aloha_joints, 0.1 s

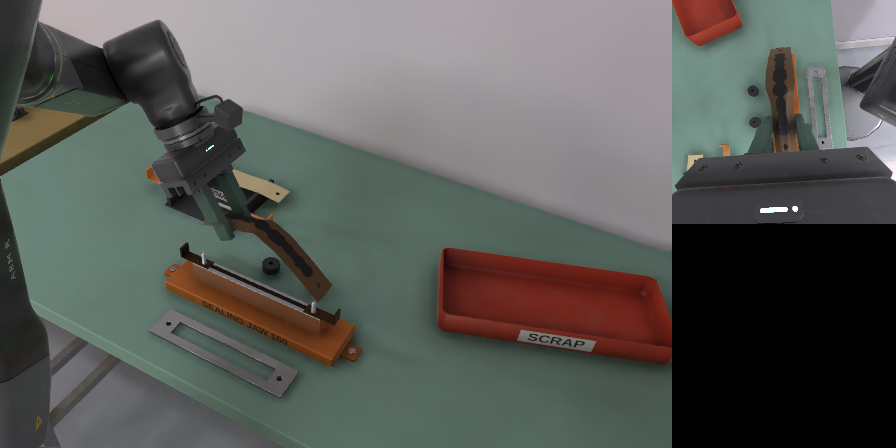R joints 28 26 96 -26 73 -51, 333 -317 151, -39 -26 -88, -56 83 0, 30. Torso joints 373. Camera -251 -117 666, 66 -40 -64, -48 -88 6
[0.490, 0.460, 1.678, -0.446, 1.276, -0.888, 0.27, 0.373]

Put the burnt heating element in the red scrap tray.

[0.490, 0.461, 1.678, -0.446, 1.276, -0.888, 0.27, 0.373]
